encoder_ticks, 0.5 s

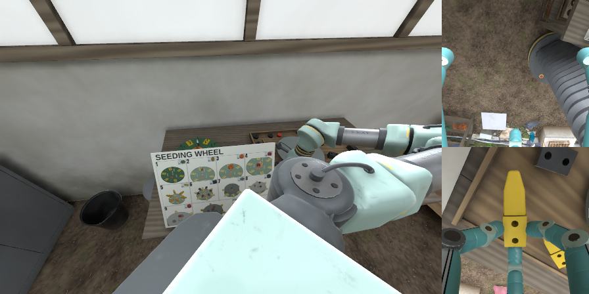R joints 84 132 -111 133 -128 81 -72, 75 -523 899, 0 0 -100, -62 -79 0, 26, tips 0 -23 146, 19 11 146, -16 9 146. L joints 118 35 -94 89 -113 128 -79, 495 190 1209, 0 0 -100, 0 -100 0, 142, tips 0 82 147, 71 -41 147, -71 -41 147. Torso joints 406. Base. Head -50 46. Camera 74 -62 1442, 45 -53 -72, -77 -64 0
2999,3549,788,3559,591,2974,1226,26,0,-23,146,19,11,146,-16,9,146,3387,2442,983,3066,764,3503,1148,142,0,82,147,71,-41,147,-71,-41,147,406,0,0,2048,1479,2571

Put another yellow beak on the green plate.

3032,3254,886,3382,645,3077,1309,10,0,-17,144,12,6,143,-10,6,144,3388,2444,983,3068,765,3504,1148,142,0,82,147,71,-41,147,-71,-41,147,405,0,0,2048,1479,2571
